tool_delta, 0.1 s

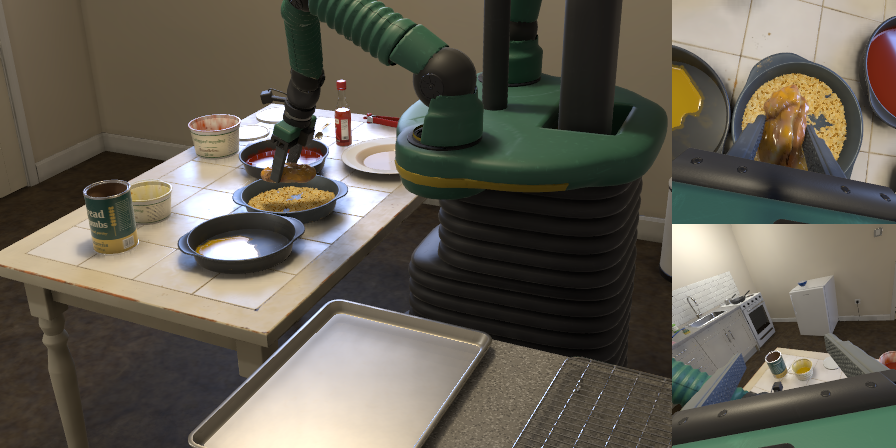R -49 365 2006, -96 24 -11, -10 8 99, 110. L -160 765 1933, -28 93 22, 52 -5 85, 50. Camera 876, -2 42 91, 100 5 0

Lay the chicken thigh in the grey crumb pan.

R499528489491501502500 L504529518498502517496
